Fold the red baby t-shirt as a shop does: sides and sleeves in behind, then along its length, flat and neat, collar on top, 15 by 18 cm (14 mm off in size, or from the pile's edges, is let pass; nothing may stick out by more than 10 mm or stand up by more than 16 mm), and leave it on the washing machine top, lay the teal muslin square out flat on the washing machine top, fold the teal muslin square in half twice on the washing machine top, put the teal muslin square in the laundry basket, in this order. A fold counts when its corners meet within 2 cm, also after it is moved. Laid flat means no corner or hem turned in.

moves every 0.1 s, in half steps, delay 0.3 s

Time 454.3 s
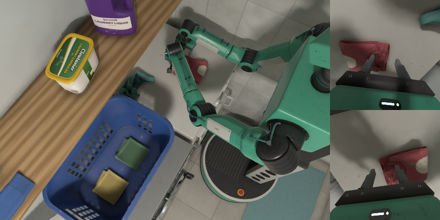C569 R524834467499600500586501449058e609799430 L514835446507598516414498551061e540778348

R511494493498512504500 L496490482496512504503
R511496493496514504500 L495490484496514506500
R513498493496514504500 L495490486496514506500
R513496493496514506500 L495490486496514506500
R513496493498516506503 L495488484496516506503
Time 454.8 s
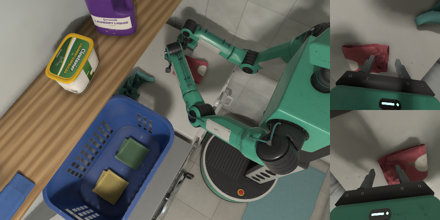C569 R526833466495600499581503442061e611801428 L513833443506599512419497559064e538778347

R513496491498518506500 L497488484496518506500
R515498489496518506500 L497488488495518508500
R515496491496518506500 L497490488495518508500
R515496491496518506500 L497492488493520507504
R515498489496520506500 L497492490493520507500
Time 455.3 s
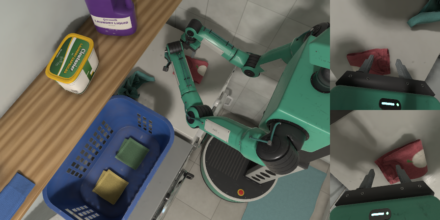C569 R530833465490599496570504429064e614804424 L511831439501600507430496571067e536777345

R515496489496520506503 L497492490493520507500
R517498489496520506500 L499494490493520507500
R515498487495522508500e505508468 L499494492493522507504
R515498487493522507500 L500494494495522508500
R517498487493522507500 L500494494495520508500
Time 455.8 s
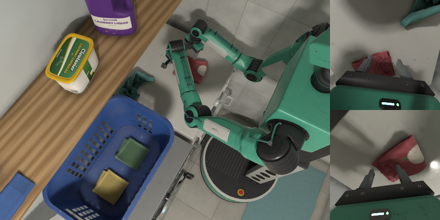C569 R533833463484599494557504418067e618806418 L510829437496600502443496582071e534776345

R517498487495522508500 L500496496493522507500
R519498488496522506503 L500496498493522507504
R517496487495522508500 L502496496493522507500
R517498487495522508500 L500498496493522507504
R517498487496522506500 L500498498495524508500
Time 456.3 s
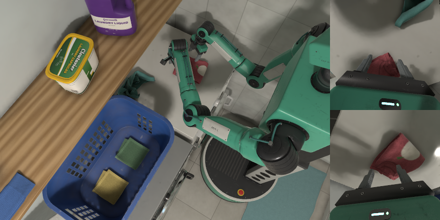C569 R537833461476597493539503408069e621809409 L510829437489599498461497592079e533774346

R517500485498522506503 L502498500497524508503
R515500485500524504500 L502500502500522506500
R516502481500524504500 L503500506500522506504
R514500481502524504500e517504469 L505502510501524506500
R514502481502522504504e528506480 L507506515502524504503
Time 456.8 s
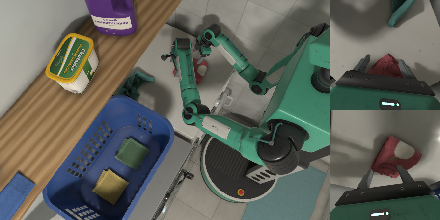C569 R542833458468595495517501401073e624811400 L510829437481598497483500599086e532773346

R512504479500522504500e526506480 L507508517502522504500
R512506479500522504500e524506480 L508508521500522506503
R512506477502522502500e522504476 L508510523500522506500
R510504477502520502503e526502482 L508510525502520504503
R508506477500520504500e531504491 L508510525502520504500
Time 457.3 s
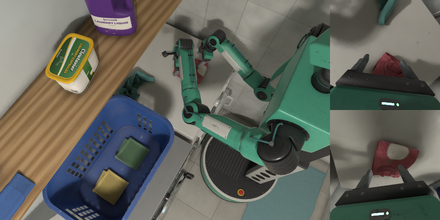C569 R545834453465594502498501400077e631812392 L511831441477597502502499600096e533772348

R510506477500520504500e534506497 L508512525502520504503
R510506477502520504500e529504494 L510512527502520504500
R508506477502518502503e523502488 L510512529502518504500
R506506478500516502500e517500487 L508510525500516504500
R506506478500516502500e517500489 L508510523500516504505
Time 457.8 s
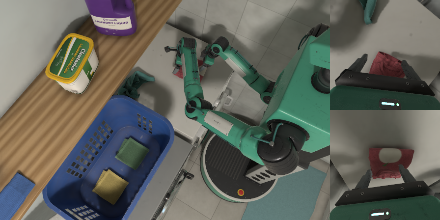C569 R548836448463593509479501402080e639813388 L513834448474596506521499598102e536770353

R506504480500514504500e517500491 L508510523502516504500
R505504482500512502500e515500493 L508510521502514502500
R503500488502508502500e508500497 L505504510e507486517
L504500502e495482510
R502500496500500500503 L500498498e488482505
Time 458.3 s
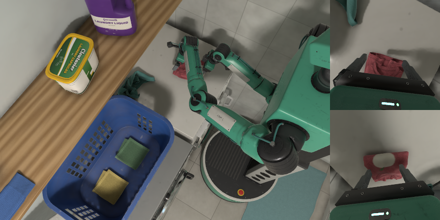C569 R549838443463592514465500406083e645813385 L515838456472595511535500593107e541767359

R502500494500502500500 L502500504500504502500e501484510
R503502488500508502500 L505504508500508502500e513490515
R503502488 L507502509
L504500502502504500500
hold
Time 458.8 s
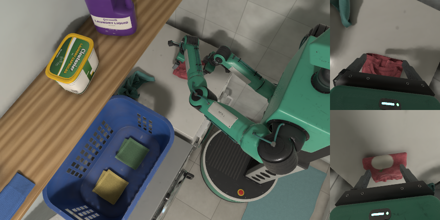C569 R549838442463591516461501408086e646813383 L515839458472595512539501592107e541764361

R500498498 L498498496500500500500
hold
L502496498
L502498498
hold
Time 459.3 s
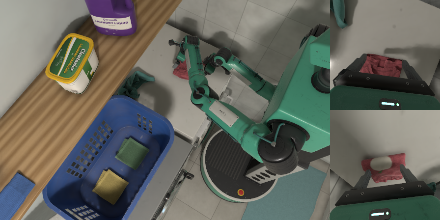C569 R550839441462591517459500409086e646813382 L516839459472595513541500591107e542764362

L500500496
L500500496
L500502496
L500500498
L500500498
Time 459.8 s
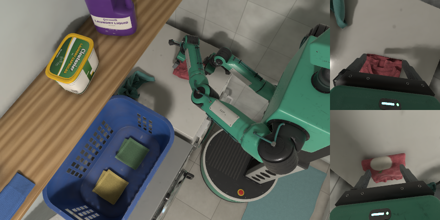C569 R550838441462591517459500409086e646813382 L516840459472595512541500591107e542764362

L500500498
Le500490506
L500500496
L498500496
L500502496e501492506
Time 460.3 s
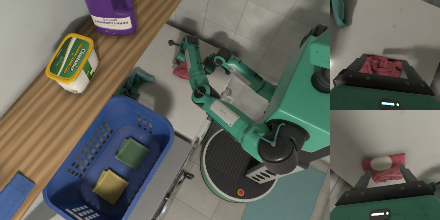C569 R550838441462591517459500409086e646813382 L516841459472595513541500591107e542763363

hold
hold
hold
R500500498 L500498498
R502502498
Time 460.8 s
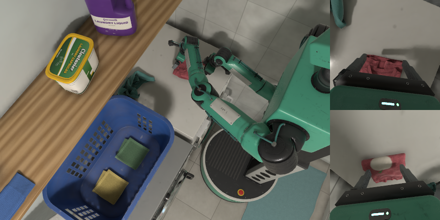C569 R550838441462591517459500409086e646813382 L515841459472595512541500591107e542762363

R502504498 L502500496
R502504496
R500502496500502500503 L500498496
R500502496 L500498498
R500504498 L500500498
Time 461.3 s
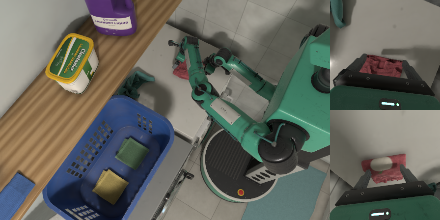C569 R550840441462591517459500409086e646813382 L515842459472595513541500591107e542762363

R502504498
R502504498
R502504498
R502506498500500500503 L500498496
R502506498 L500500496
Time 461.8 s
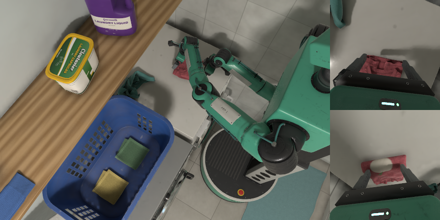C569 R550841441463591517459500409089e647813382 L515842459472595512541500591107e543762364

R502504496
R502504496
R500506498 L500498498
R500506498
R500504498 L500500496
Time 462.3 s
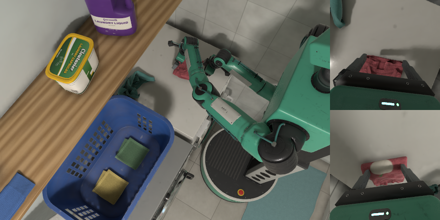C569 R550843441463591517459500409092e647813382 L515842459472595512541500591107e543762364

R500498498500500500503
L500498496
hold
hold
hold
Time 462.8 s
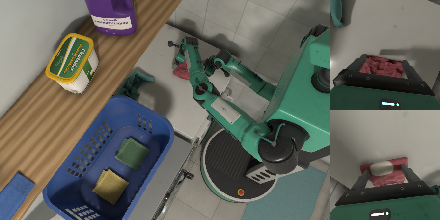C569 R550844441463591517459500409095e647813382 L515843459472595512541500591107e543762364

R502498498500500500497
hold
R500496498
Re492516501 Le490512497
Re490528503 Le483522493
R500498496e490534503 L500496496e481526492
